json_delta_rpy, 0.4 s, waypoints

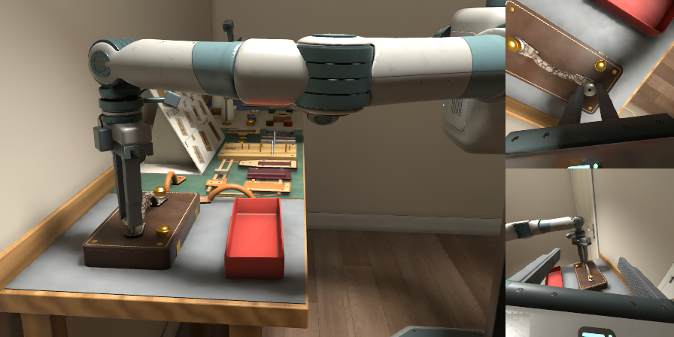R 710 -15 283, 24 97 -7, 93 -25 -26, 128. L 752 399 74, 0 0 -100, -64 77 0, 29. Base. Camera 456 1162 398, 11 -95 -29, -99 -11 0

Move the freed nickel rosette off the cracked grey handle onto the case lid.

{"right": {"position": {"x": 0.6, "y": -0.4, "z": -0.5}}, "left": {"position": {"x": 46.6, "y": -13.4, "z": -9.6}, "rotation": {"roll": 0.1, "pitch": 0.0, "yaw": -21.8}, "grip": 0.00}, "base": {"forward": 0.1, "left": 0.0, "turn_left": 0.0}}
